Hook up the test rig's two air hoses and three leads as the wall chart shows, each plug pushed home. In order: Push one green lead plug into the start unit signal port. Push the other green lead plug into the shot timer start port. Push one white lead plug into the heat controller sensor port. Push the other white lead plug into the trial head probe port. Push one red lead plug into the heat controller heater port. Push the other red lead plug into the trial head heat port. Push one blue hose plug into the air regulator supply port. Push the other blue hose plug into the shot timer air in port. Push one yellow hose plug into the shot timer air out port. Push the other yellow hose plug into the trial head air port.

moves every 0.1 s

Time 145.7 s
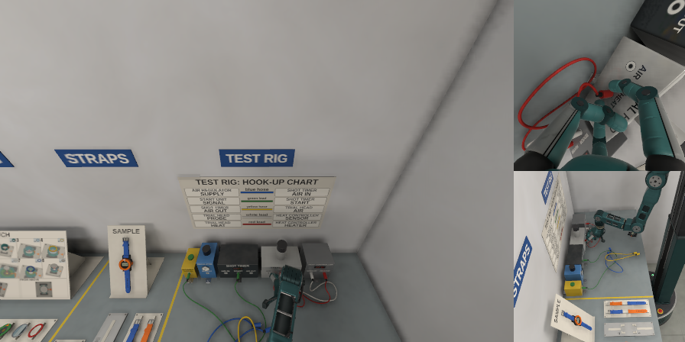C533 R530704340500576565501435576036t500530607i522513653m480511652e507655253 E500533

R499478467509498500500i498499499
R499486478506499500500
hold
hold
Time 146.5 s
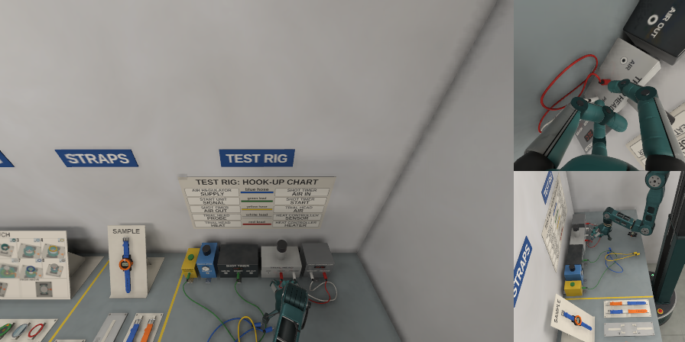C533 R529698331500570572500428570034t500530607i521512652m480512652e504656242 E500533

R494495491501511501500t500450530
R491494488501516501500t500452525i501500487m499501487
R489494487502518502500t500471511
R488495485502520502500t500487503
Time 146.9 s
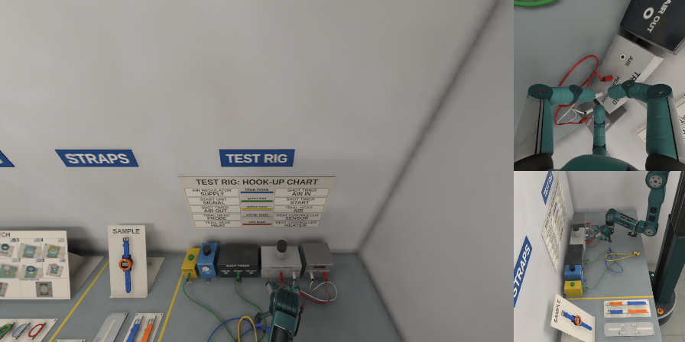C533 R527696328511569572512427568025t500484635i520511637m480511637e501656236 E500533

R488497484501520503500
R488498484500520503500
R489500485499519503500t500499500
R489501485499519503500
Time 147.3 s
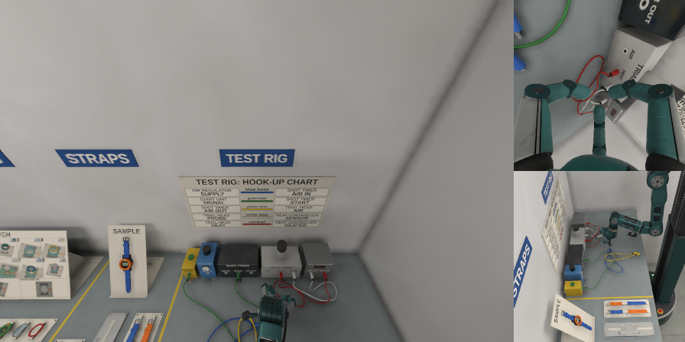C533 R523694321529569567533427560030t500476637i520512637m480512637e501655229 E500533

R488503485499520503500
R488503485499520503500
R488503485499520502500
R488504485498520502500
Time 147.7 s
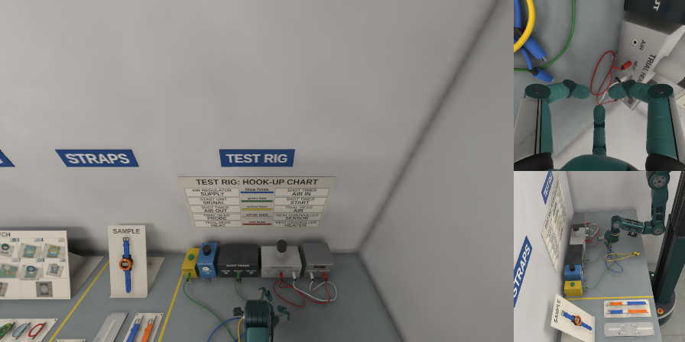C533 R518696314545571554553430548030t500476637i520512637m480512637e503655227 E500533

R488506485498520502500
R489508486498519502500
R489509486497519501500
R489510486497520500500
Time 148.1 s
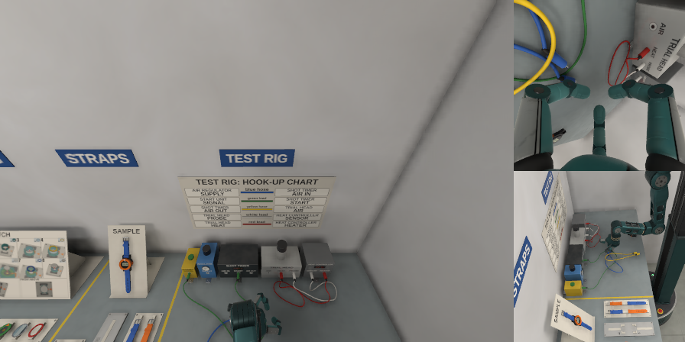C533 R513699307557573537565432534030t500476637i520512637m480512637e505655228 E500533

R490511487496519500500
R492511489496516500500
R494509492497513500500
R496505496498508500500
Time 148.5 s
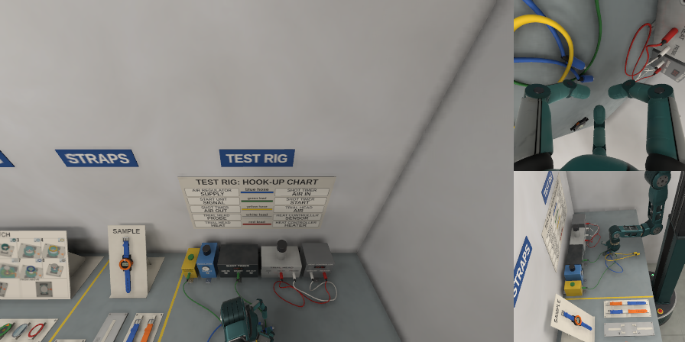C533 R510702303564574521571433522030t500476637i520512637m480512637e505656232 E500533

hold
R500500499500500500500
hold
hold
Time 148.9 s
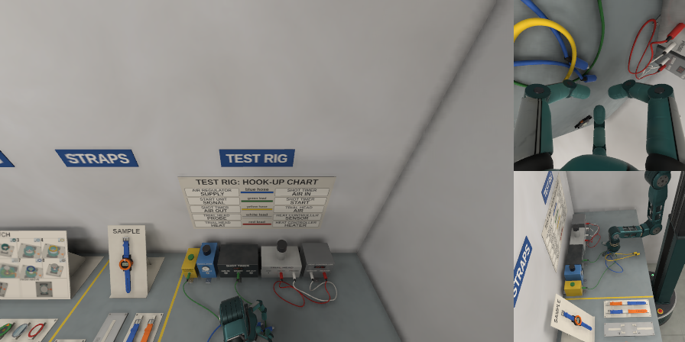C533 R510703302565574518572433519030t500476637i520512637m480512637e504656232 E500533

Rt500503506
Rt500512510
Rt500519502
Rt500528487
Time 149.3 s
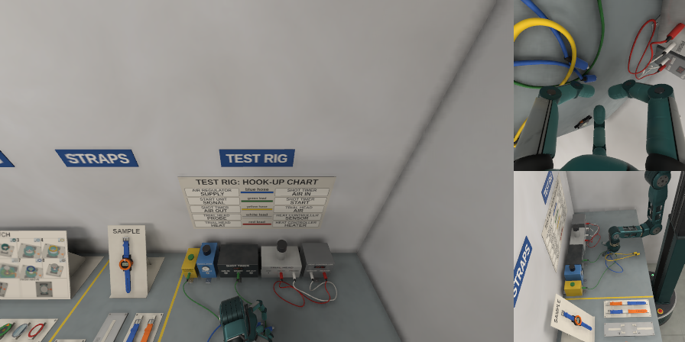C533 R510703302565574518572433519026t500483644i520512637m480512637e504656232 E500533

Rt500529479
Rt500526477
Rt500522477
Rt500516482
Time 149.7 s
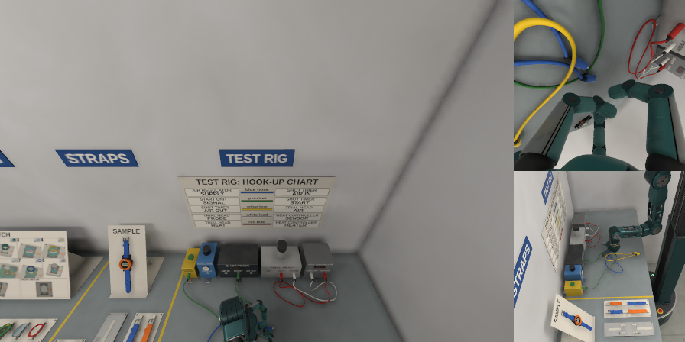C533 R510703302565574518572433519028t500521618i520512637m480512637e504656232 E500533

hold
hold
R501503501500505504500
R501506501500510507500t500500499
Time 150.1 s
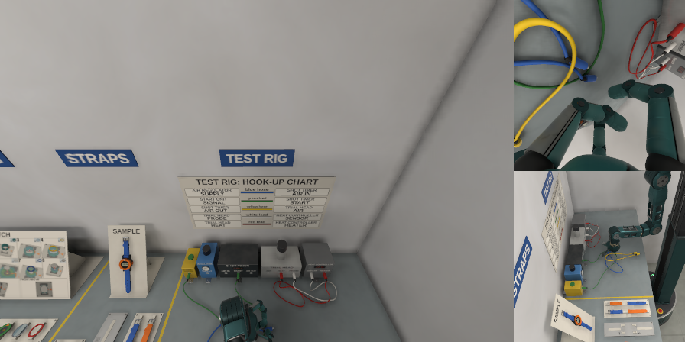C533 R510703302564574517572433519034t500530607i520512637m480512637e504656232 E500533

R501508501500514510500
R501508501500515511500
R502508501500515511500
R502509501500515511500
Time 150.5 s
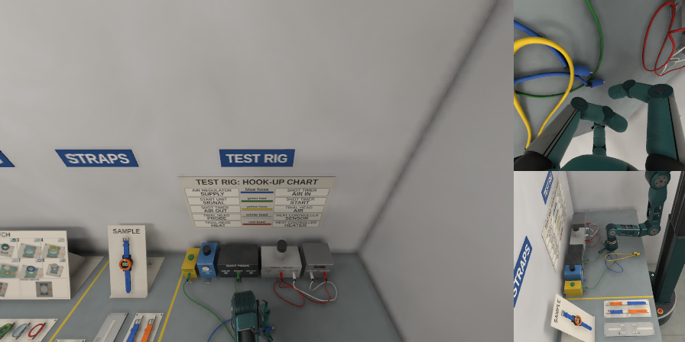C533 R510707302554584504584446502034t500530606i520512637m480512637e503656235 E500533

R502509501501515511500
R502508501501515511500
R502509501500515510500
R501510500500514510500
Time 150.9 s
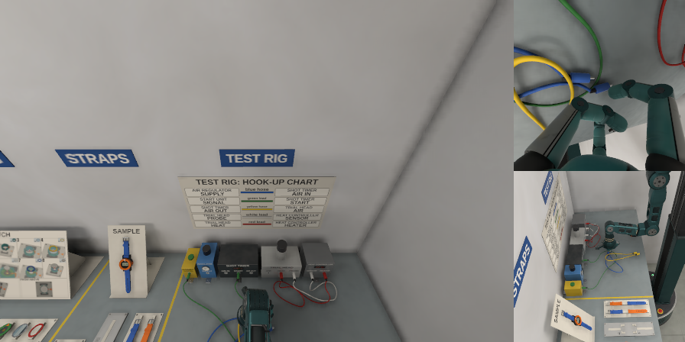C533 R510711302540591494590459483034t500530606i520512637m480512637e502656236 E500533

R501514500500510507500
R501517499500505504500
R500513500
hold
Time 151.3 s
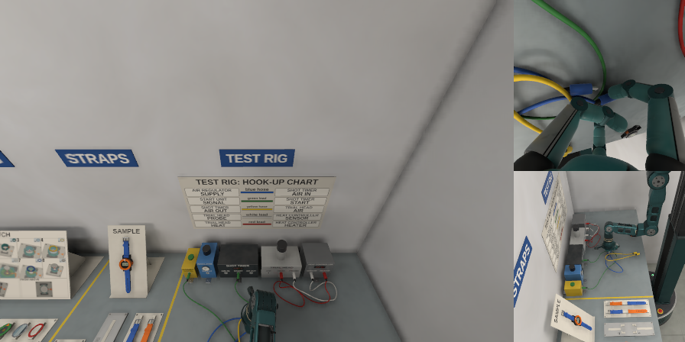C533 R510717302533594490590466474034t500530606i520512637m480512637e502656237 E500533

hold
hold
hold
Ri490494503m510494503
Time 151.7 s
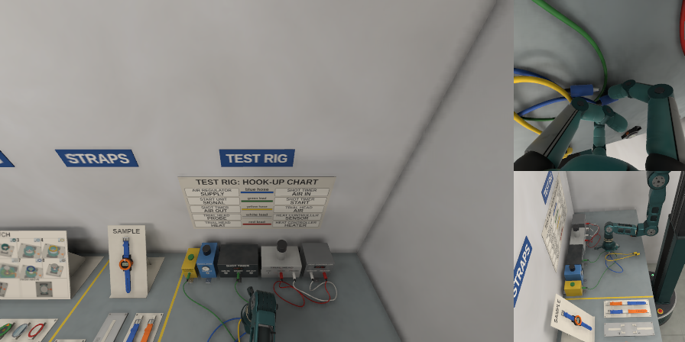C533 R510717302533594490590466474034t500530606i520512637m480512637e502656237 E500533

hold
Ri485491492m515491492
Ri483490485m517490485
Ri485492487m516491486
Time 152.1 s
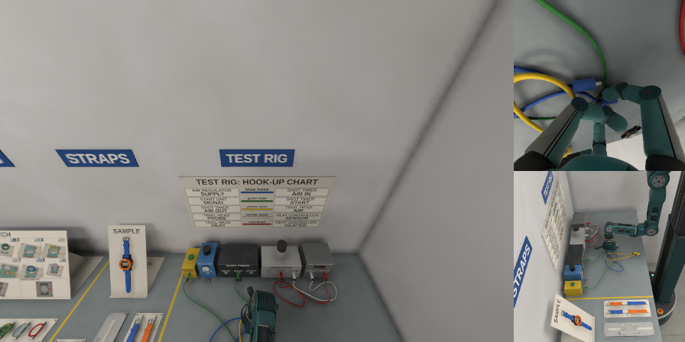C533 R510717302533594490590466474022t500530606i512507637m487507637e502656237 E500533

hold
Ri486493490m513492491
Ri486493490
Ri486493490
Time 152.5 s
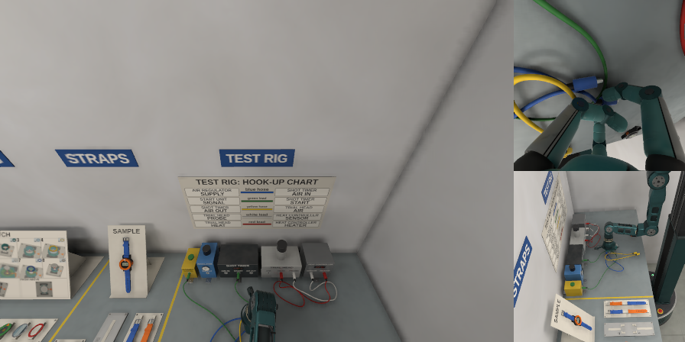C533 R510717302533594490590466474022t500530606i512507637m488507636e502656237 E500533

hold
hold
hold
R500491500499501495500
R500482500497500490500
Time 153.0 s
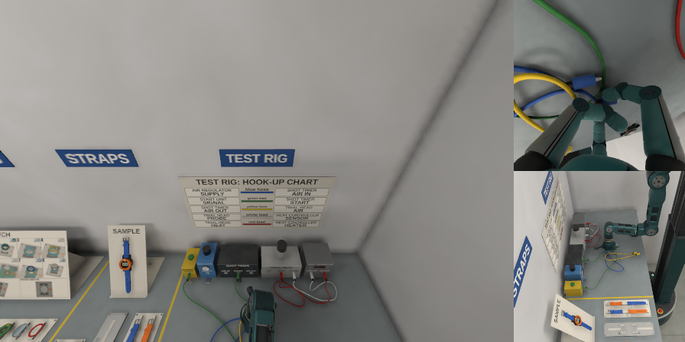C533 R510715302537592489589461474022t500530606i512507637m488507636e502656237 E500533

R500474503496498485500
R499472506496496484500
R496476514497490487500
R494484520499484493500
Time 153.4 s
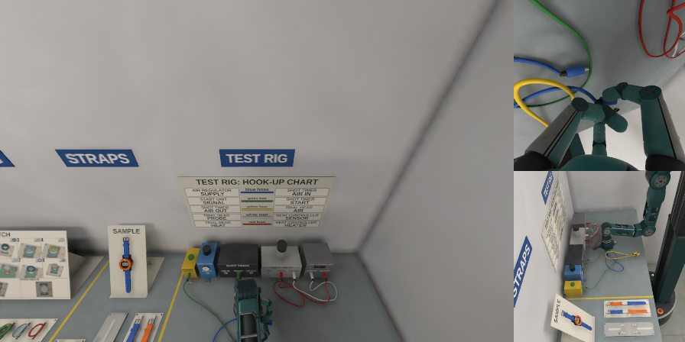C533 R510705305555583491582444485022t500530606i512507637m488507636e502656242 E500533

R493490525499481496500
R492492527500481498500
R491492527500481499500
R490493525500480499500
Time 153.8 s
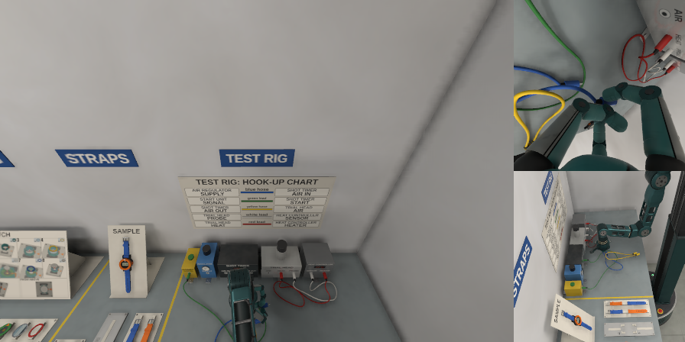C533 R507701316558581506581442507022t500530606i512507637m488507636e500655250 E500533

R485494520499480499500
R480496513500480499500
R475497507500480500500
R473498503500480500500
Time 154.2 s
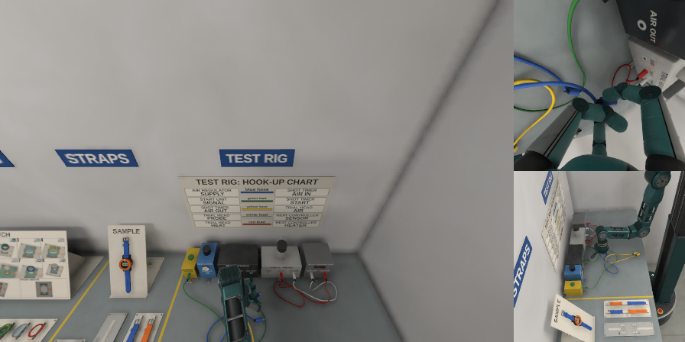C533 R498700322555581522575441530022t500530606i512507637m488507636e499655252 E500533

R471498502500481501500
R470499501500481501500
R469499501500480500500
R469498501500480500500
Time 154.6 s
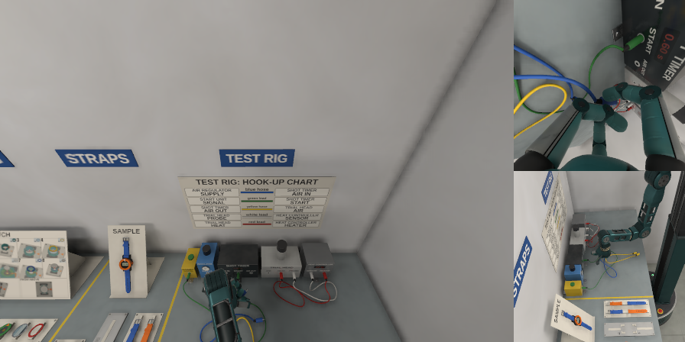C533 R485699323547580537563441550022t500530606i512507637m488507636e497655251 E500533

R469498502500480500500
R468498502500480501500
R468499502499480500500
R469500503500480500500
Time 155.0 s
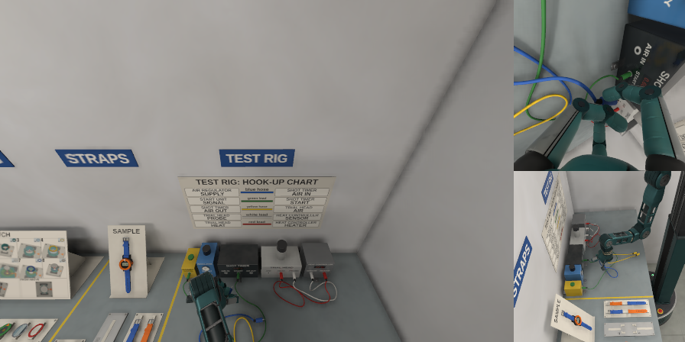C533 R472698324535581548547441566022t500530606i512507637m488507636e494655252 E500533

R470502505501480500500
R471504506501480500500
R472505506501480500500
R473505507501480500500
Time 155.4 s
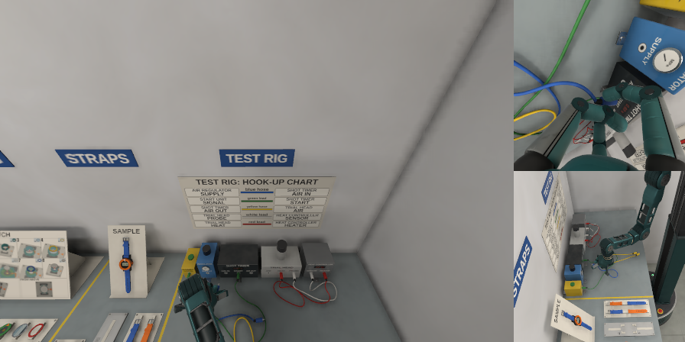C533 R460700327520580557526440575022t500530606i512507637m488507636e492654254 E500533

R473505507501480500500
R472506508500481500500
R472509511498485500500
R473511516495490501500
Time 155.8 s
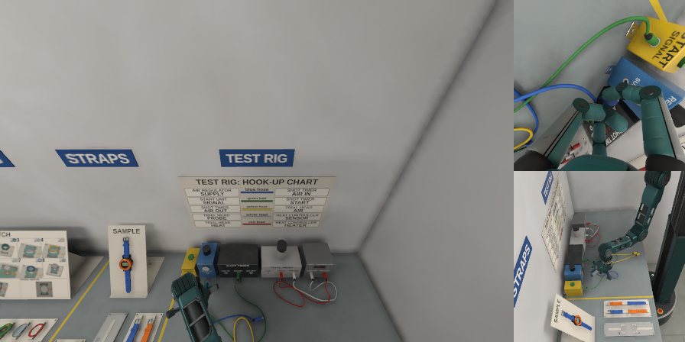C533 R449703330507580560509440579022t500530606i512507637m488507636e487653258 E500533

R483513518491499502500
R493512519489507502500
R499509515490510501500
R500506510493508501500
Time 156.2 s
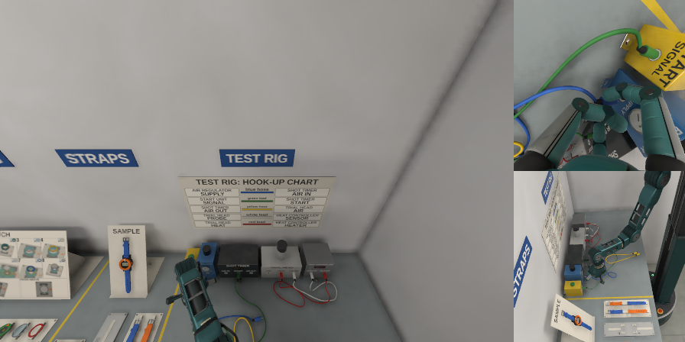C533 R445708337509588547515452586022t500530606i512507637m488507636e481647269 E500533

R501503504496505501500
R501501502498502501500
hold
hold
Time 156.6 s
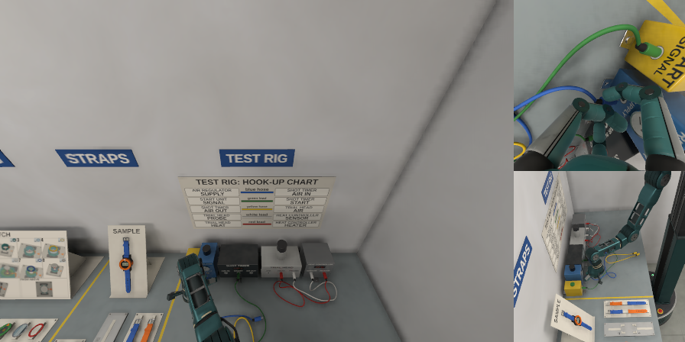C533 R445709338509589545518454587022t500530606i512507637m488507636e480646273 E500533

hold
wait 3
R499501501499499500500
R499502502498497500500
hold
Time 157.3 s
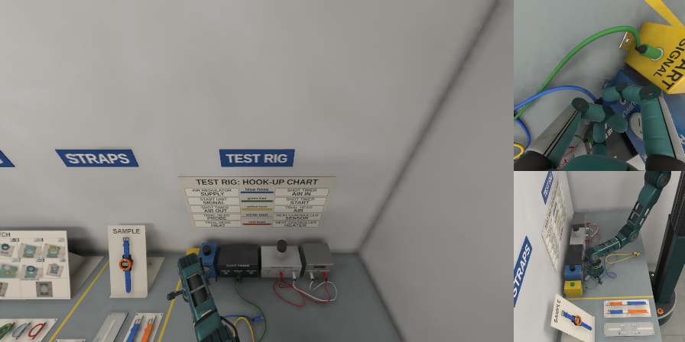C533 R445709338508589544516455588022t500530606i512507637m488507636e479645274 E500533

R500501501499498500500
hold
hold
hold
hold
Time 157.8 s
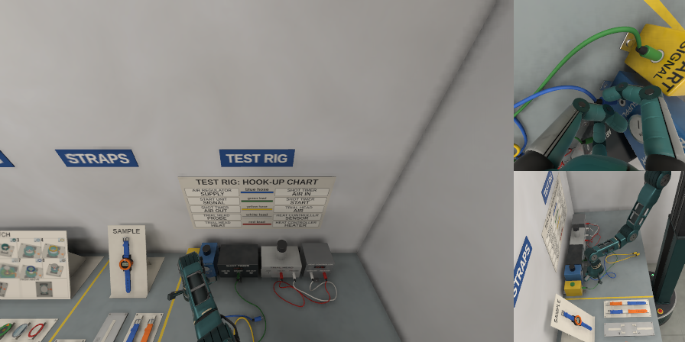C533 R445709339507590543515456589022t500530606i512507637m488507636e479645274 E500533

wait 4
R500499501
R500498503
R501497505
R502498505
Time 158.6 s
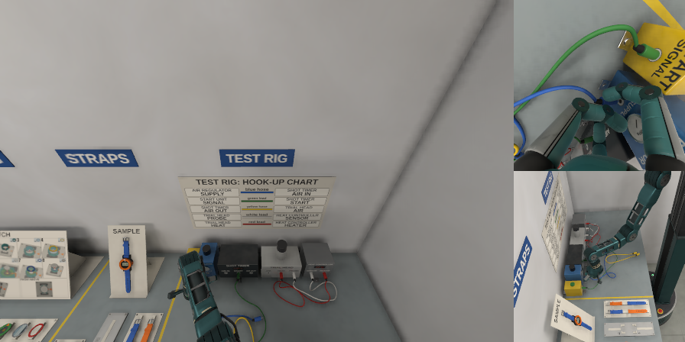C533 R445709340507590543515456589022t500530606i512507637m488507636e479645275 E500533

R502500504
R502501503
R502501503
R501500504
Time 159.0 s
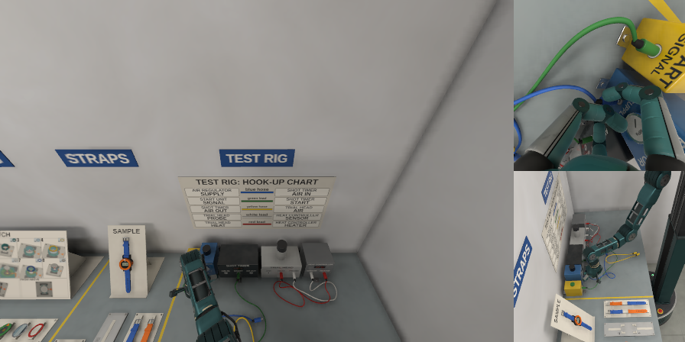C533 R446709341507590543515456589022t500530606i512507637m488507636e479644276 E500533

R501500505
R500500505
R500499506
R500499506
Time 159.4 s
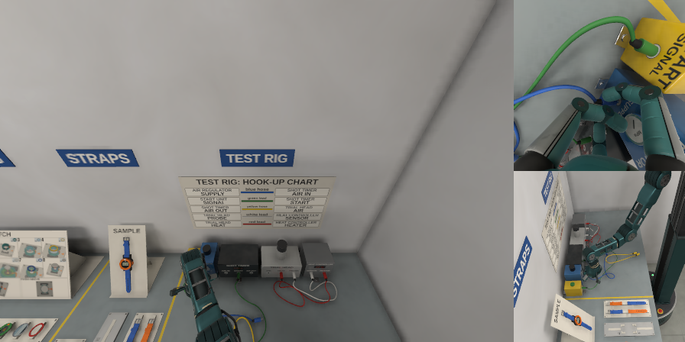C533 R446709342507590543514456589022t500530606i512507637m488507636e479643277 E500533

hold
hold
R500499506
hold
hold
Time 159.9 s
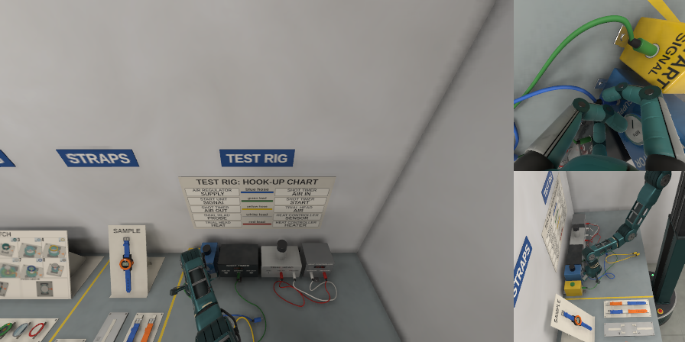C533 R446709342507590543514456589022t500530606i512507637m488507636e479643278 E500533

hold
R501499508501499500500
R501499510501498500500
R501498512
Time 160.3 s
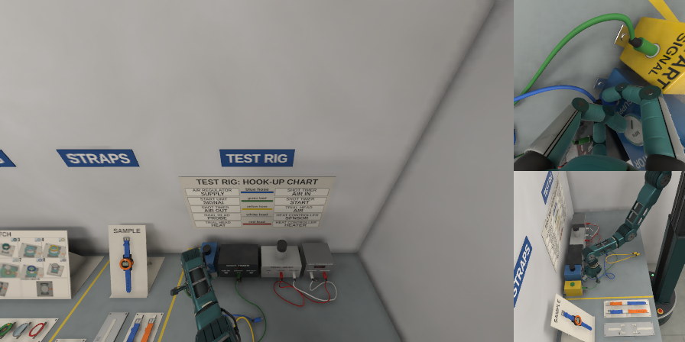C533 R446709343507590543512456589022t500530606i512507636m488507636e479643279 E500533

R501497514
R501497515
R500498515502500501500
R500498513503500501500t500499497
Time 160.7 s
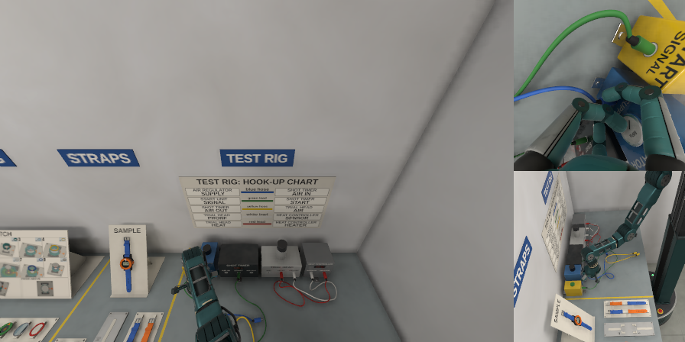C533 R446709345506590544512455589021t500529606i512507636m488507636e478643280 E500533

R501497512504501501500t500498495
Rt500496497
R500497512504501500500t500500498
R500497512504501500500t500502502
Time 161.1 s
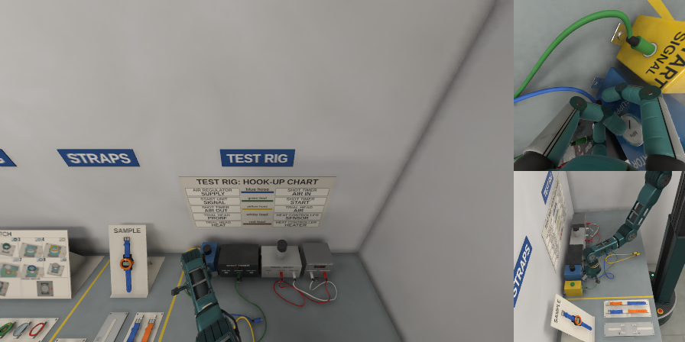C533 R446709345506588547511452587020t500527602i512507636m488507636e479644278 E500533

R501497512504501501500
hold
hold
R501498508
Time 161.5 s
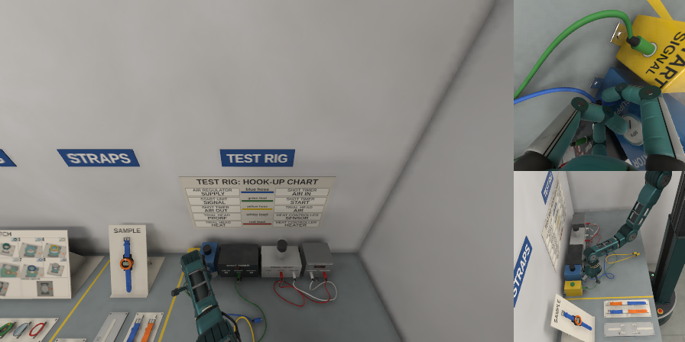C533 R446709345506587549511451586021t500529604i512507636m488507636e480644277 E500533

R501499504
R501500501
R501500499
R501500499
